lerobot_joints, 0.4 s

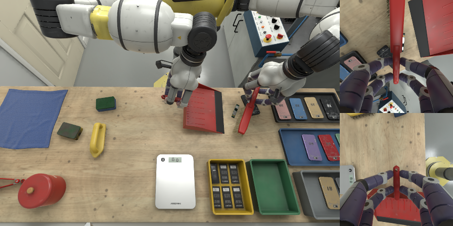R joints 122 24 -98 101 110 -102 -95, 617 -165 116, 8 -24 -97, -98 17 -12, 15, tips 29 -20 234, 29 21 234, -29 21 234, -29 -20 234. L joints 116 33 -96 91 -60 104 -65, 643 231 111, -19 0 -98, -56 -82 11, 16, tips 29 20 233, 29 -22 234, -29 -21 234, -29 20 233. Torso joints 463. Camera 989 -240 784, -41 6 -91, 14 99 1
{"right_j1.pos": 121.6, "right_j2.pos": 24.2, "right_j3.pos": -97.7, "right_j4.pos": 101.0, "right_j5.pos": 110.5, "right_j6.pos": -102.2, "right_j7.pos": -95.0, "right_grip.pos": 8, "right_thumb_x.pos": 29.5, "right_thumb_y.pos": -19.9, "right_thumb_z.pos": 233.5, "right_index_x.pos": 29.5, "right_index_y.pos": 21.2, "right_index_z.pos": 234.1, "right_middle_x.pos": -29.5, "right_middle_y.pos": 21.2, "right_middle_z.pos": 234.3, "right_ring_x.pos": -29.5, "right_ring_y.pos": -20.0, "right_ring_z.pos": 233.7, "left_j1.pos": 115.5, "left_j2.pos": 33.3, "left_j3.pos": -95.7, "left_j4.pos": 90.6, "left_j5.pos": -59.7, "left_j6.pos": 103.5, "left_j7.pos": -65.2, "left_grip.pos": 8, "left_thumb_x.pos": 29.4, "left_thumb_y.pos": 19.6, "left_thumb_z.pos": 232.7, "left_index_x.pos": 29.5, "left_index_y.pos": -21.8, "left_index_z.pos": 234.1, "left_middle_x.pos": -29.5, "left_middle_y.pos": -21.0, "left_middle_z.pos": 234.2, "left_ring_x.pos": -29.5, "left_ring_y.pos": 20.1, "left_ring_z.pos": 232.7, "t1.pos": 462.7}

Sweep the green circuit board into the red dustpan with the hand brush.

{"right_j1.pos": 121.0, "right_j2.pos": 24.9, "right_j3.pos": -97.6, "right_j4.pos": 102.3, "right_j5.pos": 109.5, "right_j6.pos": -101.1, "right_j7.pos": -94.4, "right_grip.pos": 0, "right_thumb_x.pos": 29.5, "right_thumb_y.pos": 4.6, "right_thumb_z.pos": 222.6, "right_index_x.pos": 29.5, "right_index_y.pos": -16.2, "right_index_z.pos": 215.8, "right_middle_x.pos": -29.5, "right_middle_y.pos": -15.9, "right_middle_z.pos": 215.9, "right_ring_x.pos": -29.5, "right_ring_y.pos": 15.6, "right_ring_z.pos": 216.4, "left_j1.pos": 114.3, "left_j2.pos": 33.7, "left_j3.pos": -96.2, "left_j4.pos": 92.0, "left_j5.pos": -61.4, "left_j6.pos": 102.7, "left_j7.pos": -65.7, "left_grip.pos": 1, "left_thumb_x.pos": 29.4, "left_thumb_y.pos": -1.6, "left_thumb_z.pos": 223.5, "left_index_x.pos": 29.5, "left_index_y.pos": 16.6, "left_index_z.pos": 214.6, "left_middle_x.pos": -29.5, "left_middle_y.pos": 17.0, "left_middle_z.pos": 214.2, "left_ring_x.pos": -29.5, "left_ring_y.pos": -13.4, "left_ring_z.pos": 218.2, "t1.pos": 462.8}
